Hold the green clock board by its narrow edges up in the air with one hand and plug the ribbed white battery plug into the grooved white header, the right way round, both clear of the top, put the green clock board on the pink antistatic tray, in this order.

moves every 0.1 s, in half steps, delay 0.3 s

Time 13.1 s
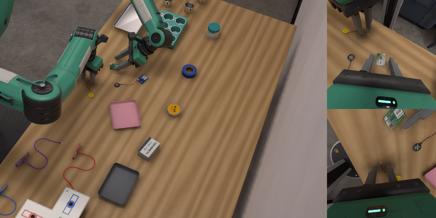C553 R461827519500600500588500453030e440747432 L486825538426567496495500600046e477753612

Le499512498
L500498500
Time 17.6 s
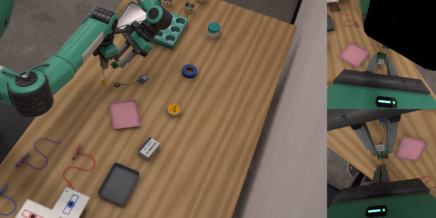C553 R477796510500600500555500416003e436732427 L489796514438567459445500584029e476749617

hold
hold
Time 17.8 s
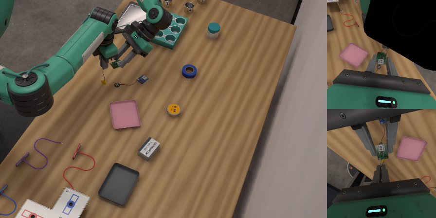C553 R477796510500600500555500416003e436732427 L489796514438567459445500584029e476749617

R500500500
R503500501
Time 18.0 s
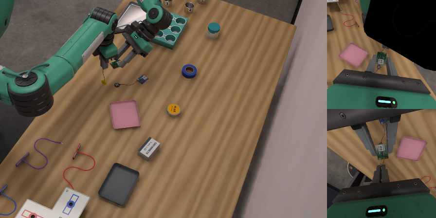C553 R477796510500600500555500416003e436732427 L489796514438567459445500584029e476749617

R503500503
R501500504
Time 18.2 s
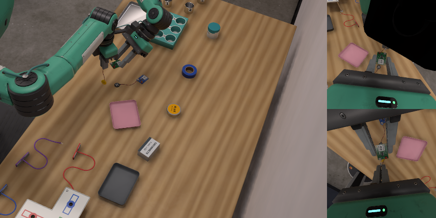C553 R477796510500600500555500416003e436732427 L489796514438567459445500584029e476749617

R501498504
R503498501
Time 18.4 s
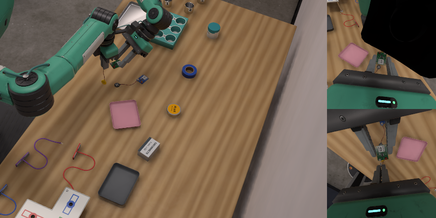C553 R478797510500600500555500416003e436732427 L489796514438567459445500584029e476749617

R503498501
R503498501
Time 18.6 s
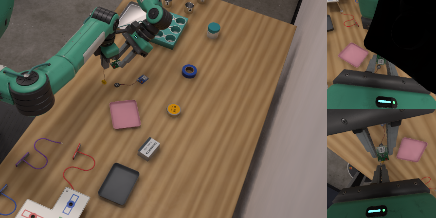C553 R478797511500600500555500416003e436732428 L489796514438567459445500584029e476749617

hold
hold
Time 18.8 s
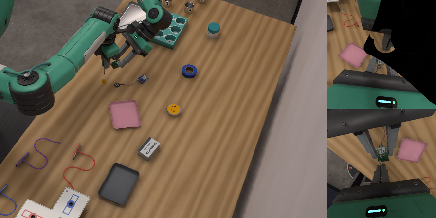C553 R479797511500600500555500416003e436732428 L489796514438567459445500584029e476749617

hold
hold
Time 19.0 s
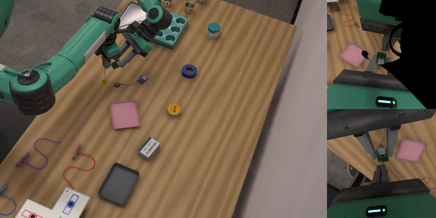C553 R479797511500600500555500416003e437733429 L489796514438567459445500584029e476749617

hold
hold
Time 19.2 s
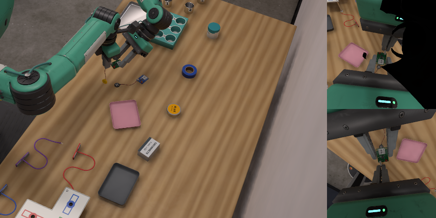C553 R479797511500600500555500416003e437733429 L489796514438567459445500584029e476749617

hold
hold
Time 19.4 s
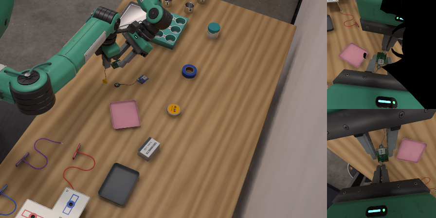C553 R479797511500600500555500416003e437733429 L489796514438567459445500584029e476749617

hold
hold
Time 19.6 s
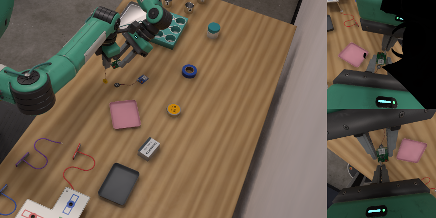C553 R479797511500600500555500416003e437733429 L489796514438567459445500584029e476749617

R496500499
hold
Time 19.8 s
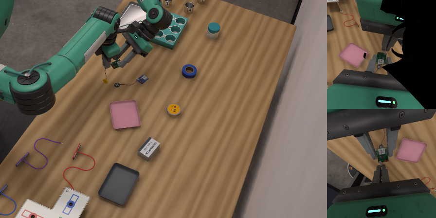C553 R479797511500600500555500416003e437733429 L489796514438567459445500584029e476749617

R493500498
hold
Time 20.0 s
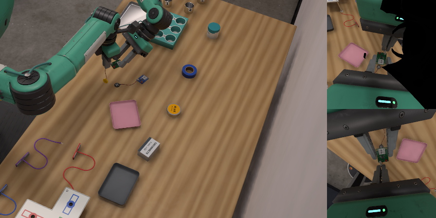C553 R479797511500600500555500416003e437733429 L489796514438567459445500584029e476749617

hold
R501498502
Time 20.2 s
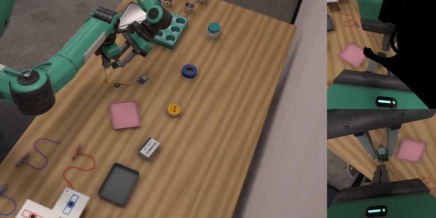C553 R479797511500600500555500416003e437733429 L489796514438567459445500584029e476749617

R503498501
R503498501
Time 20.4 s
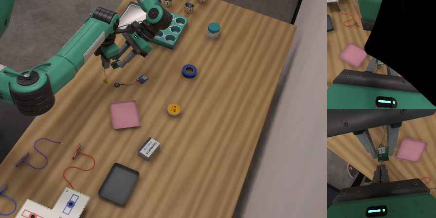C553 R479797511500600500555500416003e436733428 L489796514438567459445500584029e476749617

R501498502
hold
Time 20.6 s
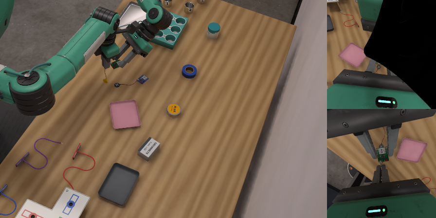C553 R479797511500600500555500416003e437733428 L489796514438567459445500584029e476749617

hold
hold
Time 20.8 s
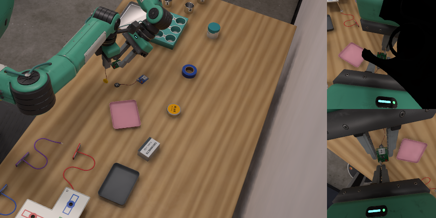C553 R479797511500600500555500416003e437733429 L489796514438567459445500584029e476749617

hold
R496500499 L497500499499498503500
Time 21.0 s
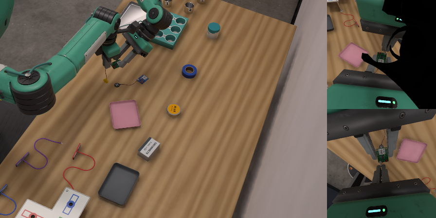C553 R479797512500600500555500416003e437733429 L489796514438567459445500584029e476749617

R493500498 L497500499497498505500
R493500498 L497500499496498508500
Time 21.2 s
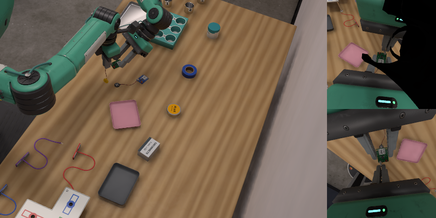C553 R479797512500600500555500416003e437733429 L489796514438567459445500584029e476749617

R493500498 L497500499496498508500
R495500497 L498500501
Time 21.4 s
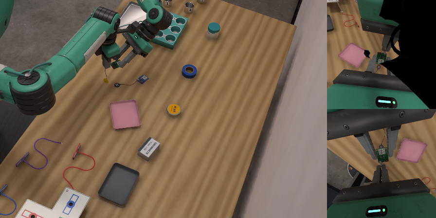C553 R479797511500600500555500416003e437733429 L489796514437566459445500583029e476749617

R497498497 L498498501
hold
